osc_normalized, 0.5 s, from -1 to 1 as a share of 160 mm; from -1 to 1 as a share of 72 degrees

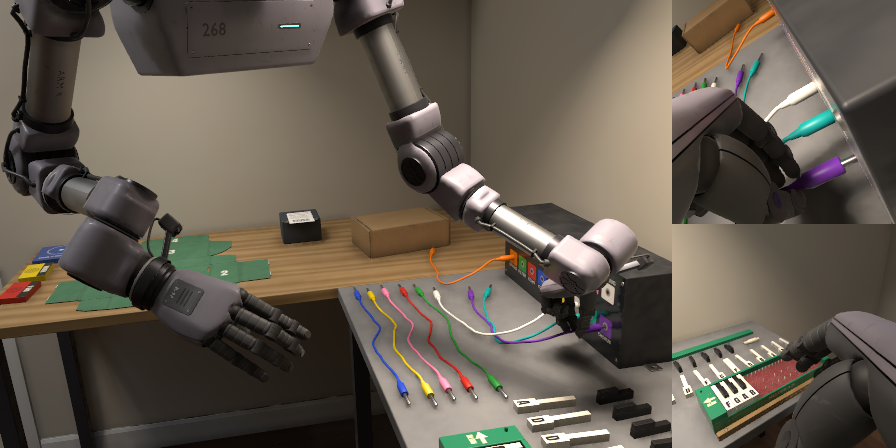R 257 -131 252, 10 66 -75, 97 8 21, 96, tips 15 -12 123, 26 105 124, 5 106 125, -16 106 122, -40 102 103. L 320 474 67, 3 8 -100, 92 -40 0, 10, tips 15 -35 124, 22 -59 126, 5 -59 125, -11 -40 66, -27 -37 60. Base. Camera 850 -471 596, -76 58 -29, 62 78 -6

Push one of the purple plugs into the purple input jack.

[0.000, 0.000, 0.000, 0.000, 0.000, 0.000, -1.00, 0.000, 0.000, 0.000, 0.000, 0.000, 0.000, 0.000, 0.000, 0.000, 0.000, 0.000, 0.000, 0.000, 0.000, 0.000, 0.000, 0.000, 0.000, 0.000, 0.000, 0.000, 1.00, -0.001, 0.010, 0.002, 0.001, 0.018, -0.002, 0.000, 0.042, 0.003, 0.000, 0.000, 0.000, 0.000, 0.000, 0.000, 0.000, 0.000, 0.000]
